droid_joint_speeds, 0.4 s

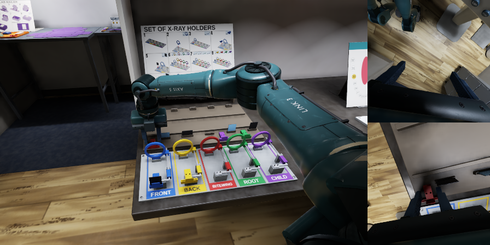R joints 91 27 -104 68 -84 78 62, 571 -172 28, 0 0 -100, -35 -94 0, 36. L joints 24 112 -4 125 120 -96 31, 285 379 242, 0 0 -100, 0 100 0, 110. Torso joints 276. Base. Head -29 37. Camera 105 -42 463, 70 -39 -60, -48 -87 0

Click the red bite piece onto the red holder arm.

[-0.02, 0.00, -0.01, 0.00, -0.01, -0.02, 0.00, 0.67, 0.00, 0.00, 0.00, 0.00, 0.00, 0.00, 0.00, 0.00, 0.000, 0.000, 0.000, 0.000, 0.00, 0.00]
